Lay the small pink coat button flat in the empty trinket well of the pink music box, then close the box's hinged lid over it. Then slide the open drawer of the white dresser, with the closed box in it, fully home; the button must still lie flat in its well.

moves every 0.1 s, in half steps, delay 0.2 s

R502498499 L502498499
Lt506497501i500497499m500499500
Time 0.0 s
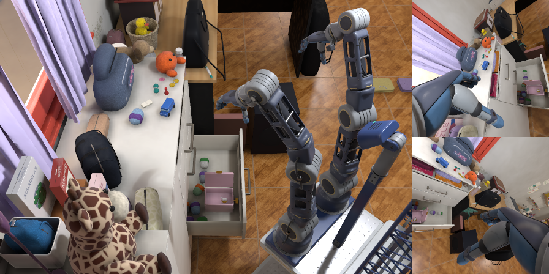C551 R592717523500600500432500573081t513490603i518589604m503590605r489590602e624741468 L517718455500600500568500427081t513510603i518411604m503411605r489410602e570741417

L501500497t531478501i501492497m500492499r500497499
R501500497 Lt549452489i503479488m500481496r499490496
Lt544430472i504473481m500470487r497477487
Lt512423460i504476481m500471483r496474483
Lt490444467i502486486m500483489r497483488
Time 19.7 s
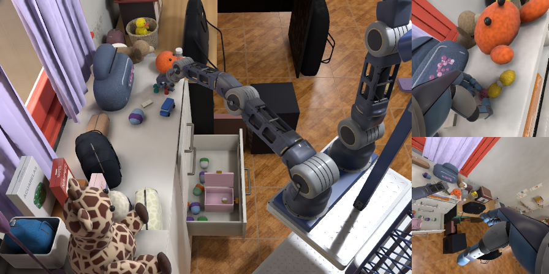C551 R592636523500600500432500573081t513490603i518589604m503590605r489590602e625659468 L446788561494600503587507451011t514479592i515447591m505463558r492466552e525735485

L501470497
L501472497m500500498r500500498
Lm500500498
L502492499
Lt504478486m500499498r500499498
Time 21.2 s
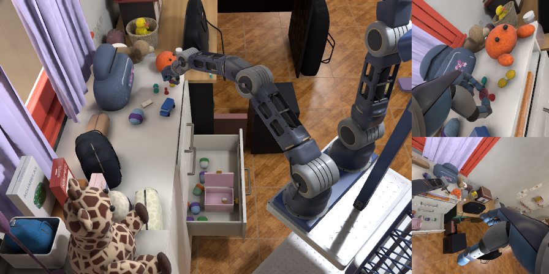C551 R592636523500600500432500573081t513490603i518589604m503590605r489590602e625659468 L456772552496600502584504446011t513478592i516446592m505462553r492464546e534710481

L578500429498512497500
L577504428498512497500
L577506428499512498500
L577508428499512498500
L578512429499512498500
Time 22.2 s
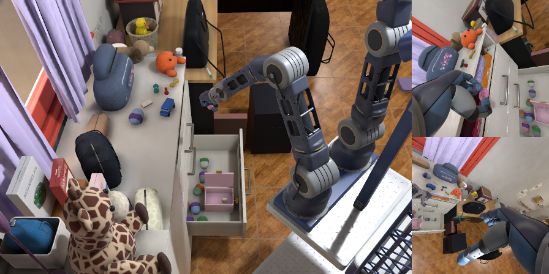C551 R592636523500600500432500573081t513490603i518589604m503590605r489590602e624659468 L497779516500600500570500429011t513477592i515446592m505462553r492464546e552674455

L510598486499506498500
L499600496t501482488i504520487
L496600498t500486491i503516490m500500499r500499500
L494600499t500491494i503512493r500499499
L494600499t500492495r500499500
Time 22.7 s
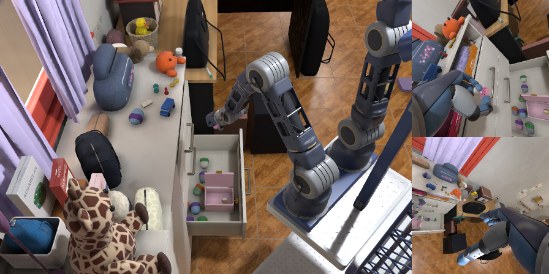C551 R592636523500600500432500573081t513490603i518589604m503590605r489590602e624659468 L501808511500600500566499425010t516476591i514445594m505462553r492464546e538687465

L496600498
L496600498r500500501
L494600499
L494600499501498502500
L494598499
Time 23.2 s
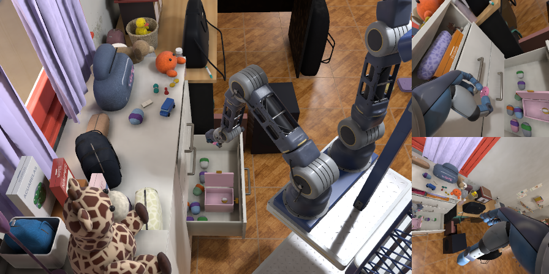C551 R592636523500600500432500573081t513490603i518589604m503590605r489590602e625659468 L499836512500600500567499425010t516476590i516445593m505462552r492463547e527710476

L496586498500498500500
L496570498
L497550499500498500500
L499530498
L499512498
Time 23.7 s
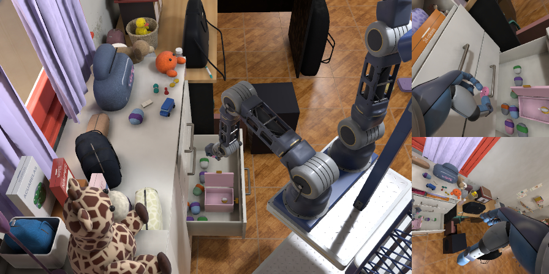C551 R592636523500600500432500573081t513490603i518589604m503590605r489590602e625659468 L498858511500600499568499427010t516476590i516445593m505462552r492463547e522731481

hold
L502498499
hold
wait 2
R501502497 L502502499
R501510497e500512500 L502510499e494512495
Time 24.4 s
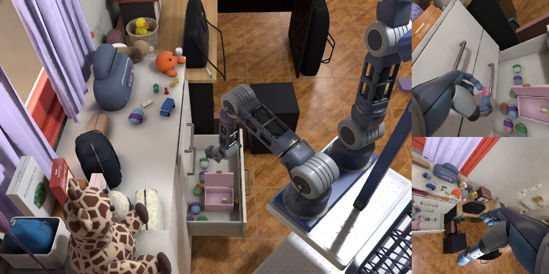C551 R592636523500600500432500573081t513490603i518589604m503590605r489590602e625659468 L498860511500600499568499427010t516476590i516445593m505462552r492463547e522733482

R502520496e498524504 L499520498t499492497m500500501e494524495
R501530497e497536507 L499530498501500502500e498532497
R501540497e502538496 L500538500e500542500
R503550498e509540482 L502548499e498550501
R502550496e511540480 L502550499e498552501
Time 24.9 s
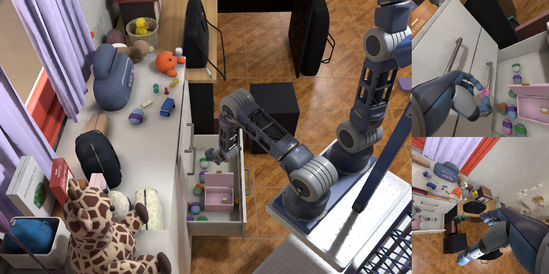C551 R592643523500600500432500573081t513490603i518589604m503590605r489590602e625666467 L498867511500600500568500427010t515477591i516445593m505462553r492463547e521740481

R501544497e503540493 L502544499e500546500
R502538499e500540500 L499538498t501490495i501513493e500540500
R503536498e498540504 L499534498e500536500
R501536494e499540503 L502536499e500538500
R502540496e502540499 L502540499e500542500
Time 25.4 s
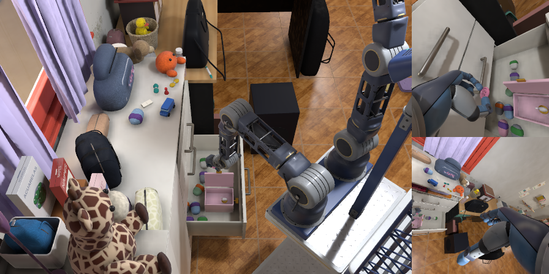C551 R592656523500600500432500573081t513490603i518589604m503590605r489590602e626677465 L498879511500600500568500427011t515477591i515445593m505462553r492463547e521753481

R501538497e498540501 L502538499e500540500
R502538499e498540501 L502538499e500540500
R502536499e498540504 L500536500e500538500
R502538496e500540500 L499538498e500540500
R501538497e500540500 L499538498e500540500
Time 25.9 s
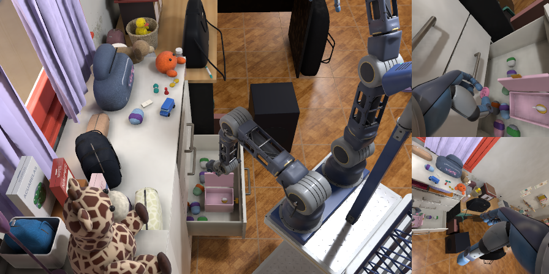C551 R592667523500600500432500573081t513490603i518589604m503590605r489590602e626688465 L498890511500600500568500427011t515477591i515445593m505462553r492463547e521764481

R501538497e500540500 L502538499e500540500
R501538497e500540500 L502538499e500540500
R503538498e500540500 L502538499e500540500
R503538498e498540501 L500536500e500538500
R501536497e498542504 L500536500e500538500
